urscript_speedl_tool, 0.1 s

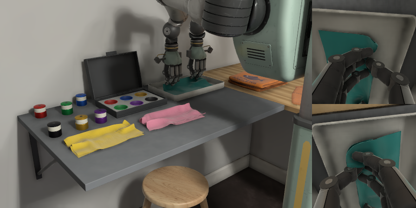R 186 432 1519, 0 100 0, 60 0 -80, 0, tips 0 -11 145, 23 -10 142, 0 5 148, -23 -7 143. L 66 434 1428, 1 100 0, -60 0 80, 0, tips 0 12 145, 23 6 141, 0 -6 148, -23 5 143. Base. Camera 479, 0 35 94, 100 1 0

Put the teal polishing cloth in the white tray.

speedl(in_tool([-0.002, -0.039, 0.039, 0.00, 0.00, 0.00]), a=5) # right
rq_move(255) # right
set_thumb([0.000, 0.000, 0.000]) # right
set_index([0.000, 0.000, 0.000]) # right
set_middle([0.000, 0.000, 0.000]) # right
set_ring([0.000, 0.000, 0.000]) # right
speedl(in_tool([0.004, 0.038, 0.046, 0.00, 0.00, 0.00]), a=5) # left
rq_move(255) # left
set_thumb([0.000, 0.000, 0.000]) # left
set_index([0.000, 0.000, 0.000]) # left
set_middle([0.000, 0.000, 0.000]) # left
set_ring([0.000, 0.000, 0.000]) # left
set_base([0.000, 0.000, 0.00])
